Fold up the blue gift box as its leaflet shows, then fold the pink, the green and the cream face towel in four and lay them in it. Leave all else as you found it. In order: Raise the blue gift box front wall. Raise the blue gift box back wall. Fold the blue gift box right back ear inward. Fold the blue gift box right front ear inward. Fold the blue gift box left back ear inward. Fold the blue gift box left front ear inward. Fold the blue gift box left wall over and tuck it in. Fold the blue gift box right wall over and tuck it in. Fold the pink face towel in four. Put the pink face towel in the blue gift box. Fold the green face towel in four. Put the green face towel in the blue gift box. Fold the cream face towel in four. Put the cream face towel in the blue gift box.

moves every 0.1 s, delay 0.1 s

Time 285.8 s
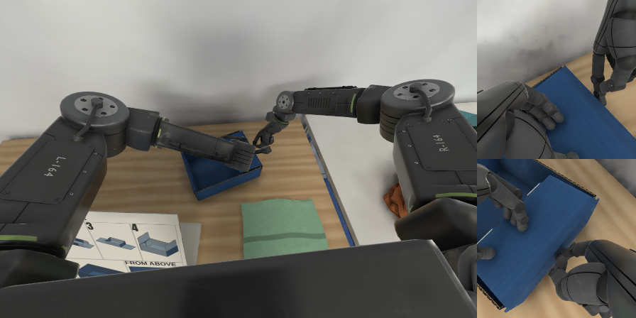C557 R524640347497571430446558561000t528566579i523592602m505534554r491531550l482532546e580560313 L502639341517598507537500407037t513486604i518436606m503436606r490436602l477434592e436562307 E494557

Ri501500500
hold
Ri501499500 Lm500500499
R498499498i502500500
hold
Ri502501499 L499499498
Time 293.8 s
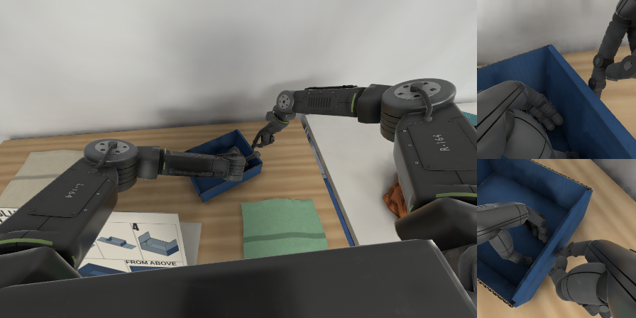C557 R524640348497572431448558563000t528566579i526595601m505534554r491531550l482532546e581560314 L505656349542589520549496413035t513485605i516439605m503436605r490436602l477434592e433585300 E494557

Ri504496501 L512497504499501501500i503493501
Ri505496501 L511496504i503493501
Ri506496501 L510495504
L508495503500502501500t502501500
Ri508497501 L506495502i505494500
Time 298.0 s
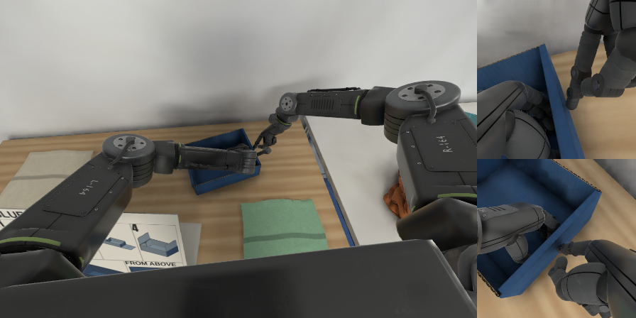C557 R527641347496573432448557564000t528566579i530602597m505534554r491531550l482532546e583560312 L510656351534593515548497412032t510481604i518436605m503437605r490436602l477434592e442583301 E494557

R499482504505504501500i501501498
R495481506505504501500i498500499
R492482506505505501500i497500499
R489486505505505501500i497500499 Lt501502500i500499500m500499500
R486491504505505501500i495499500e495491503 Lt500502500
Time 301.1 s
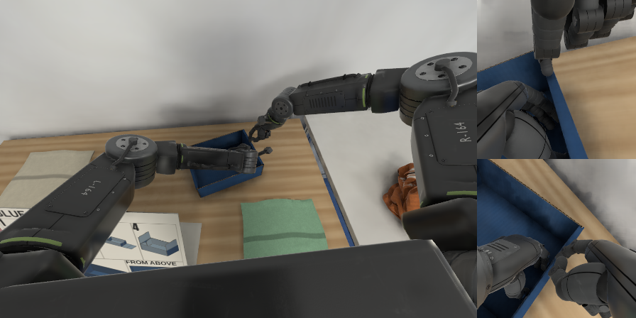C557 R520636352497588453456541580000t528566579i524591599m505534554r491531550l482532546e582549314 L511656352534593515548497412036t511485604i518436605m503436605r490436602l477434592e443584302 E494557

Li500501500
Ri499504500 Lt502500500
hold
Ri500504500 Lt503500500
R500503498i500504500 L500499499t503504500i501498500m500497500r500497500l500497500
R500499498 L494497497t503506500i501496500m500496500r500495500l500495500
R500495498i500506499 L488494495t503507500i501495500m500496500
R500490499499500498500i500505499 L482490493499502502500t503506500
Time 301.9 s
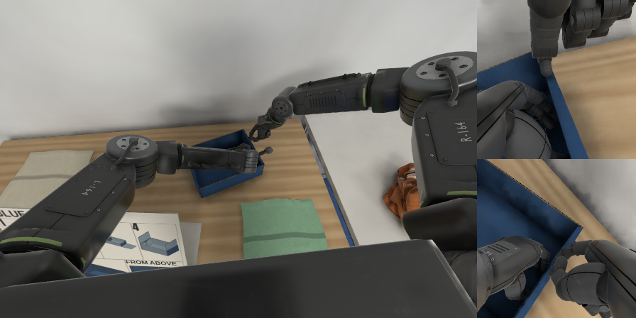C557 R520636352496588453457541580000t528566579i524592601m505534554r491531550l482532546e582549314 L511656352534593515548497412040t513487604i518434605m503434605r490434602l476432592e443583302 E494557

R501486499500499499500i500501500 L479486491498505505500t500501500i500499500
R504484498503498499500i501496502 L478482490498507507500t498499500
R507486497505497500500 L479479490498508508500e478478505
R511487498506496500500i500497501 L480479491498509508500e480477505
R513489498506496500500 L482479492498511508500e480476504
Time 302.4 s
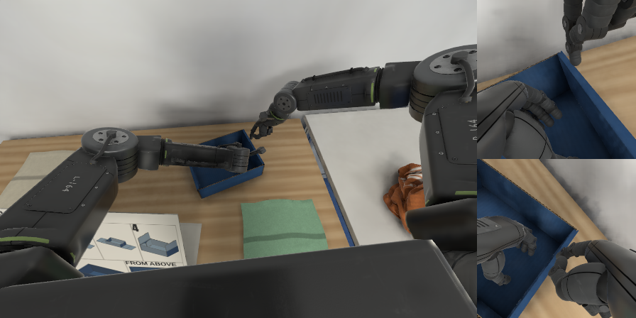C557 R521631351499589455456540580000t528566579i524594601m505534554r491531550l482532546e585545312 L503650348529595512542498409046t513490604i518431605m503432605r490431602l477429592e434578303 E494557

R514489498507495500500i500499500 L483480494499512507500e482478503
R513490497507495500500e516499491 L484481495499513507500
R510489498507495501500e516503491 L485481495500513507500
R508489498507495501500e515503491 L486481495500514507500
R506490498507494501500e514502491 L486482495500514507500
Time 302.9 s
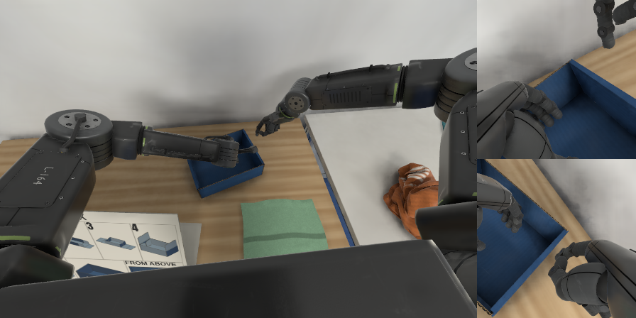C557 R527626351501593464450531581000t528566579i524592602m505534554r491531550l482532546e592543308 L496641346520598506526501403046t513490604i518431605m503432605r490431602l477429592e426568304 E494557

R506490498508494501500 L487483495500514507500
R505490499507494502500 L487482496500514507500
R504490499507494502500 L488482496501514507500
R504491499507494502500 L487482497501515506500
R504492498507494501500 L487483497501515505500
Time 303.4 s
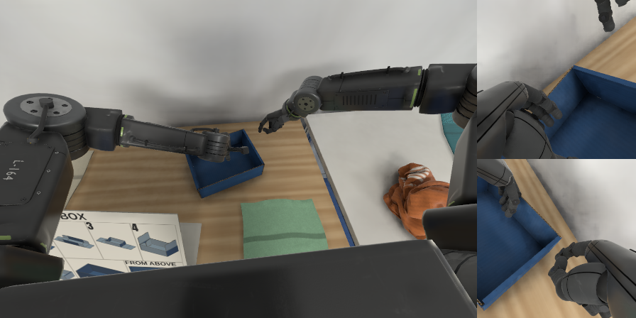C557 R529622351501597475442522579000t528566579i524592602m505534554r491531550l482532546e598543304 L490634344510599504505503400046t513490604i518431605m503432605r490431602l477429592e419559303 E494557

R503493499507495501500 L487483497500514504500
R503493499507495501500 L487484497500514504500
R502494499506495501500 L487485498500513503500e486481494
R502494499506495501500e503499497 L488485498500513503500e487481494
R501495499505495501500e504500496 L489486498501511502500e490482495
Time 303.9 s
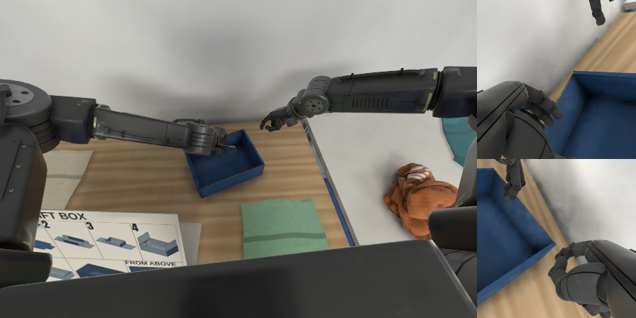C557 R531619352501599484436513576000t528566579i524592602m505534554r491531550l482532546e602543301 L485628343505600503485504401046t513490604i518431605m503432605r490431602l477429592e412551301 E494557

R501496499505496501500e504501496 L490487498501510502500e489485494
R500496499504497501500 L492489498500509502500
R500497499504497501500 L493490499500508502500
L495494499
hold
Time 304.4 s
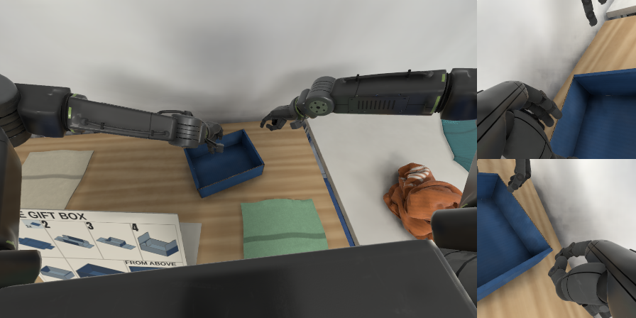C557 R532617352501600492431506572000t528566579i524592602m505534554r491531550l482532546e604542299 L481622343502600503468504405046t513490604i518431605m503432605r490431602l477429592e408545298 E494557

L499499499500501500500
hold
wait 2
R504492494502498501500 L492493497501503500500
R508485489503497502500 L483487495501507499500
R513478483504495503500 L474480493501511499500
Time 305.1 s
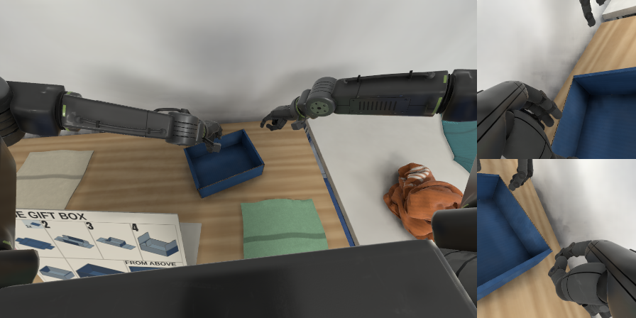C557 R532617352500600493430505572000t528566579i524592602m505534554r491531550l482532546e604542298 L480621343501600503466504406046t513490604i518431605m503432605r490431602l477429592e406544297 E494557

R516474479505494504500 L468477491502513499500
R519472475506493504500 L463475490502515499500e466482467
R520470473507493504500 L460475490502516499500e462489461
R522470469507492504500 L457474489502517499500e460497455
R523470467507491505500 L455475488502517498500e461503451
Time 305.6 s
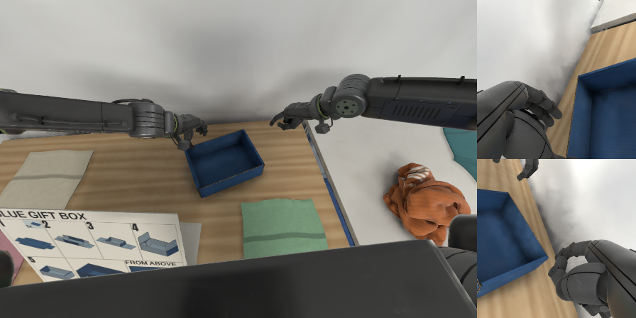C557 R539606344495600501424495565000t528566579i524592602m505534554r491531550l482532546e616542285 L466612340503600506448507415046t513490604i518431605m503432605r490431602l477429592e392537285 E494557

R523471465505490505500 L453475486503516497500e464507448
R523472464504489506500 L452477485503515497500e468514448
R523474463503488506500 L452479485503515497500e474516451
R522477463502487505500 L453481485502514497500
R520479465502488505500 L456483485502513497500
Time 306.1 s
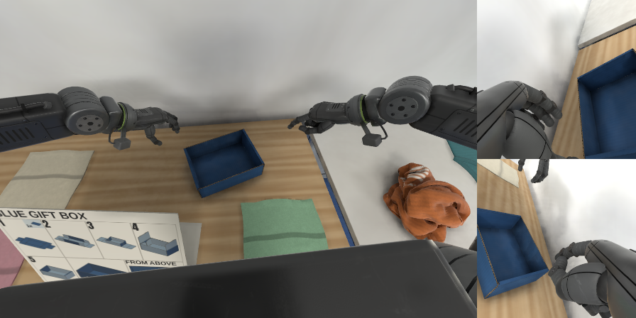C557 R549594330486599509417484553000t528566579i524592602m505534554r491531550l482532546e626549262 L447602335509599509430512430046t513490604i518431605m503432605r490431602l477429592e377541263 E494557

R518482467502489504500 L459485485502512498500
R516485470501490504500 L464489487501511498500
R514489474501492503500 L470491489501509498500
R509493483500494502500 L480494493
R504497491500497501500 L490497496
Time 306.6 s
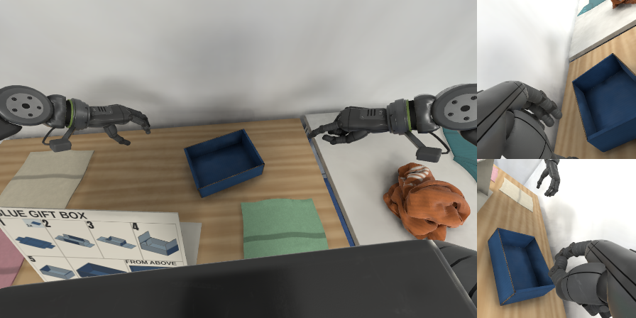C557 R556587317479597510411477539000t528566579i524592602m505534554r491531550l482532546e628557245 L430595330514599510420517443046t513490604i518431605m503432605r490431602l477429592e372546248 E494557

hold
hold
hold
hold
hold
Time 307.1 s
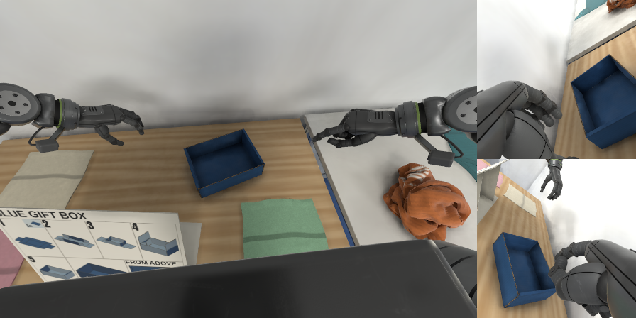C557 R557586315478597509410476536000t528566579i524592602m505534554r491531550l482532546e628558242 L427595329515598510418518445046t513490604i518431605m503432605r490431602l477429592e371547246 E494557

R501499499
hold
hold
R501499499
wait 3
R500500499t500499502
Rt499487513i498499501m500498510r500499503l500499501
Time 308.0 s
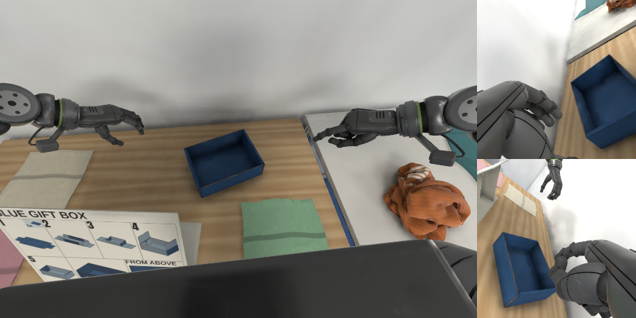C557 R557586315478597509410476536000t528566579i524592602m505534554r491531550l482532546e628558242 L427595329515598510419518445046t513490604i518431605m503432605r490431602l477429592e371547246 E494557

Rt494460526i496498502m499508534r500499522l502495510
Rt490437523i494497502m499534548r498523548l500505534
Rt488438512m498555540r497548549l496534544
Rt489457500m499548519r498554530l493559529
Rt493479496l497549509
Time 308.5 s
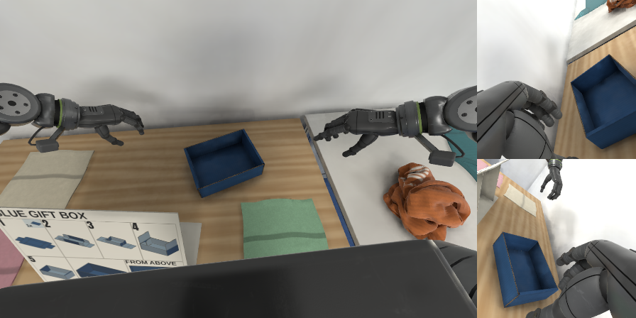C557 R557586315478597509410476536065t517503606i518589604m503572605r489559602l481545587e628558242 L427595329515598510419518445046t513490604i518431605m503432605r490431602l477429592e371547246 E494557

Rm500510499r501517498
Rt499497499r500510498l500509497
Rr500507499l499505498
Rm500501500l499504498 B500501500
B499505500
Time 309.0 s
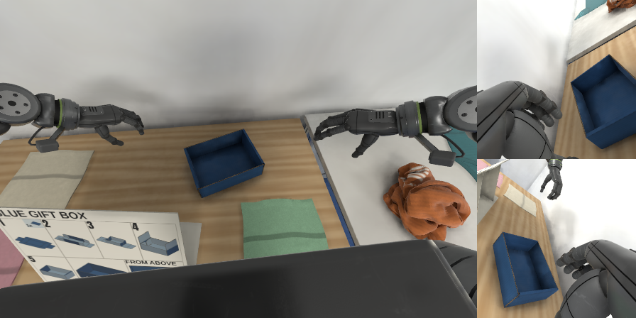C557 R557586315478597509410476536081t512490603i518589604m503589605r489589602l477586587e628558242 L427595329515598510419518445046t513490604i518431605m503432605r490431602l477429592e371547246 E494557

B497511500
B495517500
B493523500
B492529500
B491534500
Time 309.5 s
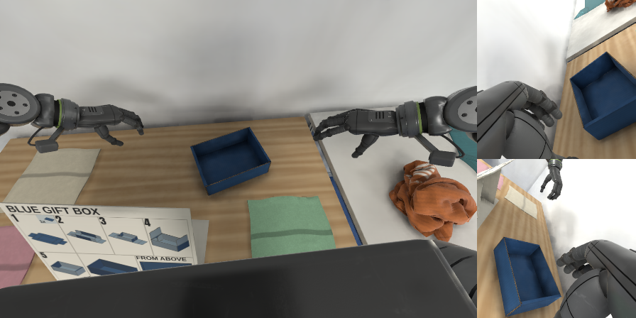C557 R557586314478597509410476536081t512490603i518589604m503589605r489590602l476588586e629558243 L427595329514598510419517445046t513490604i518431605m503432605r490431602l477429592e372547247 E494557

B489539500
B488544500
B487548500
B486552500
B484557500
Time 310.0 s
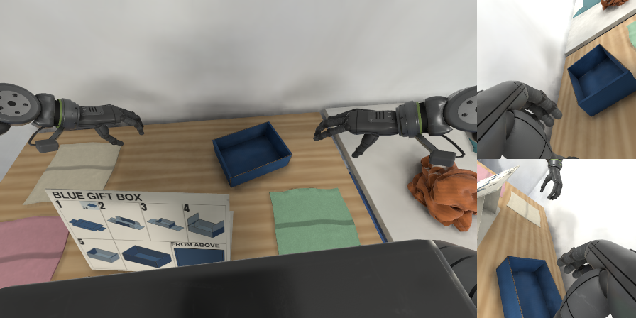C557 R557586315478597509410476536081t512490603i518589604m503589605r489590602l476588586e631558243 L427595329514598510418517445046t513490604i518431605m503432605r490431602l477429592e374547247 E494557

B483561500
B482564501
B482566501
B481568500
B481570500
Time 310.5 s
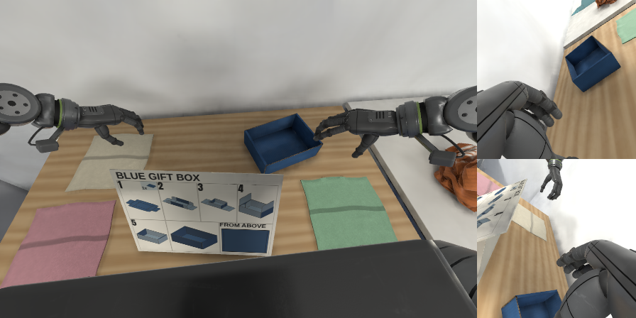C557 R557586315478597509410476536081t512490603i518589604m503589605r489590602l476588586e632558244 L427595329515598510419518445046t513490604i518431605m503432605r490431602l477429592e375547248 E494557

B480572500
B480573500
B480573500
B480572500
B480572500
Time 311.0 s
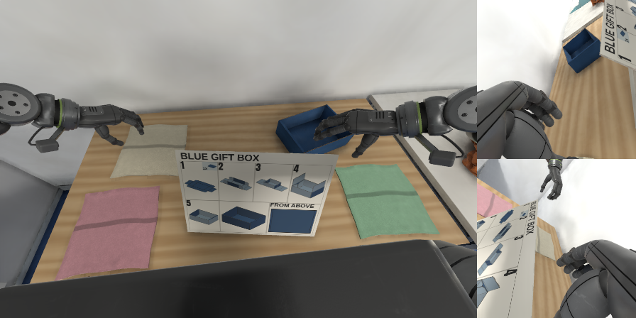C557 R558586315478597509410476536081t512490603i518589604m503589605r489590602l476588586e632558244 L428595329515598510419518445046t513490604i518431605m503432605r490431602l477429592e375547248 E494557

B480571500
B481569500
B482567500
B482565501
B483562501
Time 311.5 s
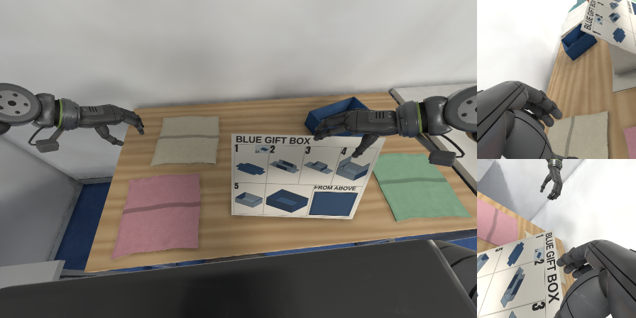C557 R558586315478597509410476536081t512490603i518589604m503589605r489590602l476588586e632558244 L428595329515598510419518445046t513490604i518431605m503432605r490431602l477429592e375547248 E494557

B484558500
B485555500
B486551500
B487546500
B488541500
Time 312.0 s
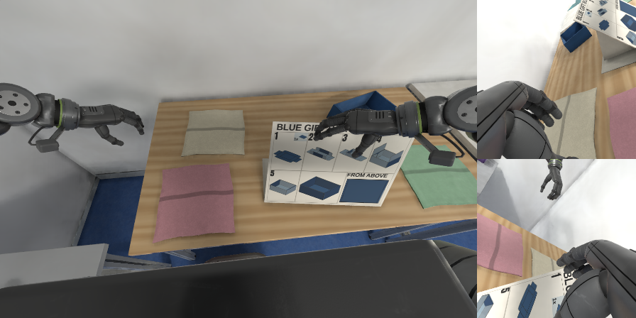C557 R558586315478597509410476537081t512490603i518589604m503589605r489590602l476588586e631558244 L428595329515598510419518445046t513490604i518431605m503432605r490431602l477429592e374547248 E494557

B490536500
B492531500
B493526500
B494520500
B496514500
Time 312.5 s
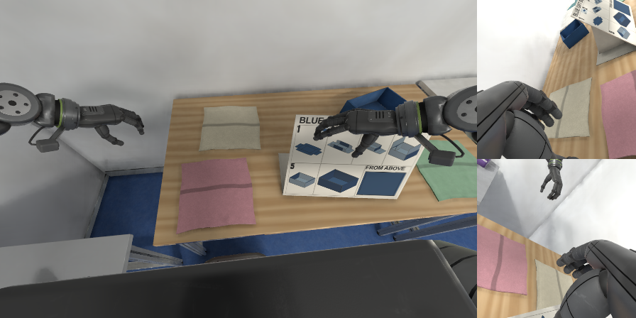C557 R558586315478597509410476537081t512490603i518589604m503589605r489590602l476588586e630558243 L428595329515598510419518445046t513490604i518431605m503432605r490431602l477429592e373547247 E494557

B498508500
hold
hold
hold
hold
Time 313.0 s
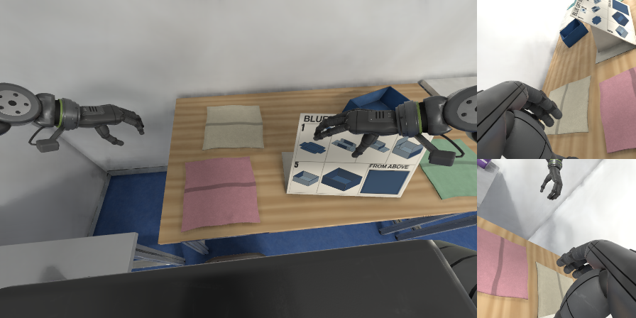C557 R557586315478597509410476537081t512490603i518589604m503589605r489590602l476588586e628558242 L427595329515598510419518445046t513490604i518431605m503432605r490431602l477429592e371547247 E494557

hold
hold
hold
hold
hold
hold
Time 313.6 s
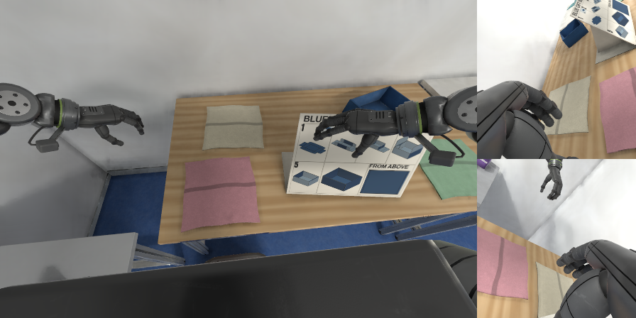C557 R557586315478597509410476537081t512490603i518589604m503589605r489590602l476588586e628558242 L427595329515598510419518445046t513490604i518431605m503432605r490431602l477429592e371547246 E494557

hold
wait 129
R495502500500500499500t500508501i500491501m500496500r500496500l500497502 L503503498500499500500t500504500i500496500m500496500r500496500l500496500
R489505500500501499500t500514501i500486501m500490500r500490500l500493504 L506506498500497501500m500495500r500495500l501498500
R482509501499501498500t500514501i500486501m500488500r500488500l500491504 L510511498499496501500t500504500l501498500
R478512501499502497500t500506500i500493500m500488500r500488500l501490504 L512514498499494501500l500499500
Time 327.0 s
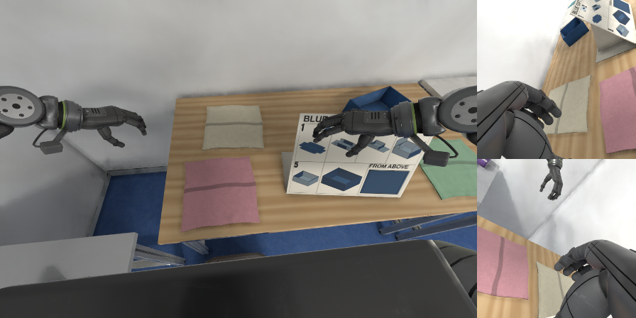C557 R555587315479597509410477537069t513499604i518579605m503583605r489583602l476583588e628557244 L429596329514599510419517443052t513493604i518428605m503428605r490428602l477426592e371547247 E494557

R474515502498502497500t500504500i500497500m500495500r500495500l500497501 L514518497499493502500
R471517502498502497500i500498500m501500500r500496500l500497501 L516520496499492502500
R468520503498502496500i500499500m500498500 L518522495498491502500
R466523503499502495500 L519523495498490502500
R465527504499503495500 L519526495498489502500
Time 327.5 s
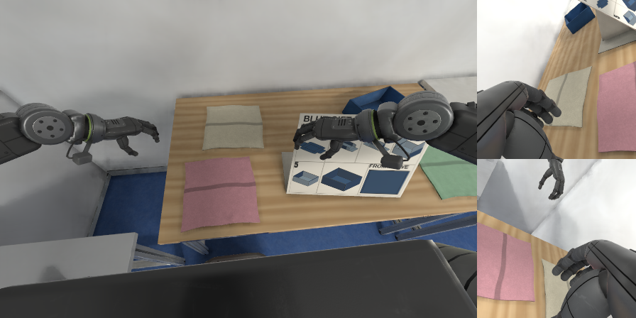C557 R544594316484599506410483540056t513505604i518573605m503575605r489574602l476576591e628552255 L435605328510599509426513434054t513494604i518428605m503427605r490427602l477425592e372547250 E494557

R464530505498504495500 L520528495498489502500
R465534505498508496500 L520530494498488502500
R466538505498511496500e475496555 L520531493499487502500
R467541505499514497500 L519531492499486501500
R469543506499516498500 L518531491499486501500
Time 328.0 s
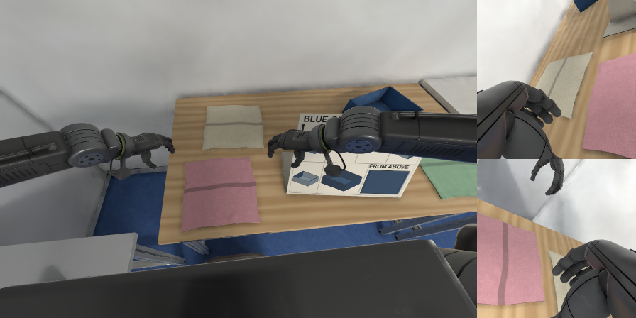C557 R529609319492600504414492550055t513505604i518573605m503573605r489574602l477575591e621547277 L443618325505600507439508422054t513494604i518428605m503427605r490427602l477425592e374549257 E494557

R470545508499518499500 L517531490499486501500
R472546509500518499500 L517531490499485501500
R475547508500519499500 L515531490499485501500e511522519
R478546507500519499500 L514531491499485501500e512523519
R481541505499520499500 L512530491499486501500
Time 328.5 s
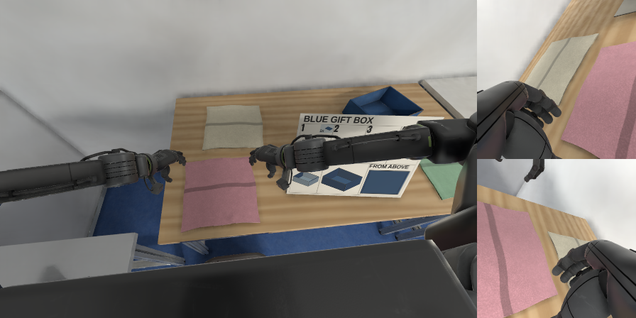C557 R517629322496600503429495570055t513505604i518573605m503573605r489574602l477575591e608558295 L450631321502600505457506410054t513494604i518428605m503427605r490427602l477425592e377559264 E494557

R485536503500519499500 L511529491499486500500
R488529500500519499500e474530511 L510526491499486500500
R490524498500518499500 L509524492499487500500
R491521497500517499500 L508523492499488501500
R493520496500516500500 L507522493499489501500
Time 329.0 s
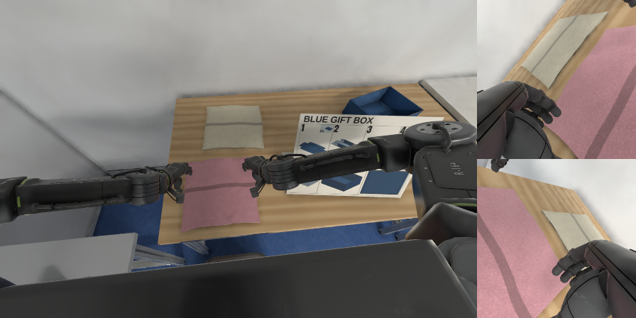C557 R512642323498600502449497586055t513505604i518573605m503573605r489574602l477575591e596573302 L454643318501600504475504403054t513494604i518428605m503427605r490427602l477425592e382569270 E494557

R495519497501515500500 L505521495500489500500
R496519497500514500500 L503521496500490500500
R498521498500512499500 L502521497500491500500
R499522498500510500500 L501520498500493500500
R500521499500508500500e490514499 L500518499500494500500e508510505
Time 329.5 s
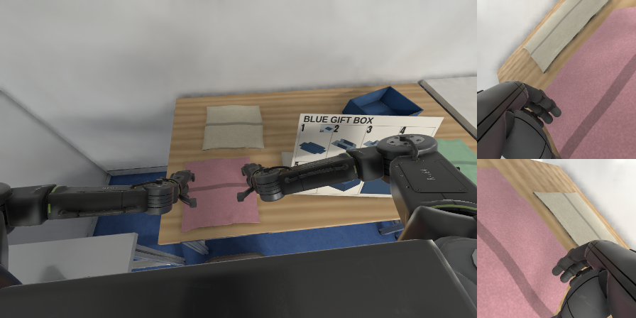C557 R509652322499600502470498595055t513505604i518573605m503573605r489574602l477575591e589583302 L456653317500600503491503400054t513494604i518428605m503427605r490427602l477425592e387578272 E494557

R500518499501506500500e491511499 L500515499500496500500
R500514499 L500511499
R501510499 L500508499
R500506499 L501506499
R500504499 L501504499
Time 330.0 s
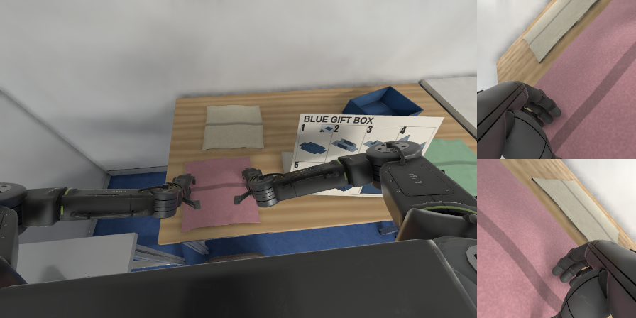C557 R509659322499600503476497597055t513505604i518573605m503573605r489574602l477575591e586587301 L456659316500600503496503400054t513494604i518428605m503427605r490427602l477425592e389581273 E494557

R500502499
hold
hold
R500501499499500500500t500505500i500494500m500495500r500495500l500493500 L500501499499500500500t500494500i500506500m500505500r500505500l500504500
R500501499498500500500 L500501499498500500500
Rm500495500r500495500l500494500 Lm500505500r500505500
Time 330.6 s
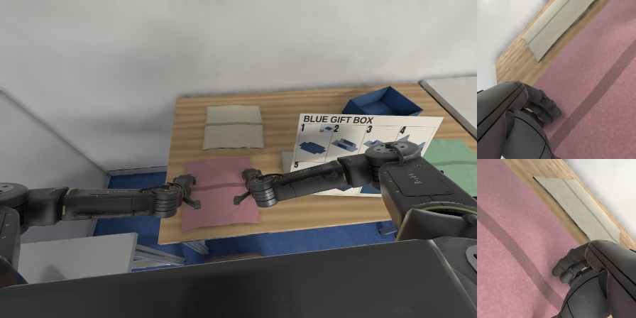C557 R509659322499600502476498597052t512506604i518570605m503571605r489572602l477571592e586588301 L456659317500600502496502400051t512493604i518430605m503429605r490429602l477428592e390581273 E494557

R501501500t501505500i500495500m500495500r500495500l500494500 Lt500495500i500505500m500505500r500505500l500503500
Rt501505500i500495500m500495500r500495500l500494500 Lt500495500i500505500m500505500r500505500l500504500
Ri500495500m500495500r500495500l500494500 Lm500505500r500505500l500504500
Rt500505500i500495500m500495500r500495500l500494500 Lt501495500i499505500m500505500r500505500l500504500
Rt500505500i500495500m500495500r500495500l500494500 Li499505500m500504500r500505500l500504500
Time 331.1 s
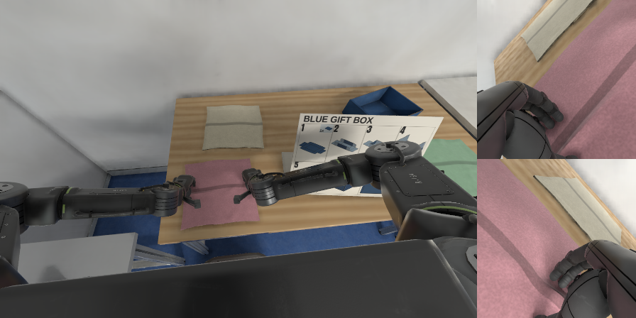C557 R509659323499600501476499597041t513511604i518564605m503564605r489564602l477562591e586587301 L456659317500600501496501400039t512488604i518436605m503436605r490436602l477433592e390581274 E494557

Ri500495500m500495500r500495500l500495500 Lt501496500i500505500m500504500r500505500l500504500
Rt500505500i499495500m500495500r500495500l500495500 Lt500496500i500505500m500504500r500505500l500504500
Rt500505500i499495500m500495500r500495500l500495500 Lt500496500i500505500m500504500r500505500l500504500
Rt500505500i500495500m500495500r500495500l501495500 Lt500495500i500505500m500504500r500505500l500504500
Rt500505500i500495500m500496500r500495500l501495500 Li500506500m500504501r500505500l500505500
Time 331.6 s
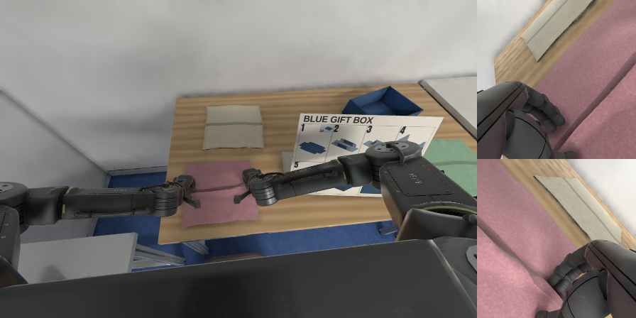C557 R509659323499600501476499597029t512516604i518557605m503557605r489556602l476554591e586587301 L456659317500600501496501400029t512484604i518442606m503441605r490444602l477439592e390581274 E494557

Rt500505500i500495500m500496500r500495500l500495500 Lt500495500i500506500m500504501r500505500l500505500
Rt500506500i500495500m500495500r500495500l500496500 Lt500495500i499506500m500504500r500505500l500505500
Rt500506500i500494500r500495500l500496500 Lt500495500i499507500m500505500r500505500l500505500
Rt500506500i500494500m500495500r500495500l500495500 L500502499t500495500i500507500m500505500r500505500l500506500
Rt500506500i500494500m500495500r500495500l500495500 Lt500495500i500508499m500505500r500505500l500506500
